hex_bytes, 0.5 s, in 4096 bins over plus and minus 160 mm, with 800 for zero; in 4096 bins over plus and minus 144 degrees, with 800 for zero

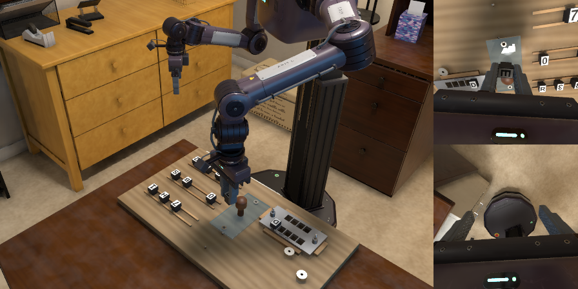R -140 764 1404, 0 100 0, -1 0 100, 110. L 37 763 805, 0 100 0, -55 0 83, 25. Base. Camera 1656, 0 60 80, 100 -1 0

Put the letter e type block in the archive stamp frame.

80080080080080080000054E4FE82A7FC8044E3D3B800800800
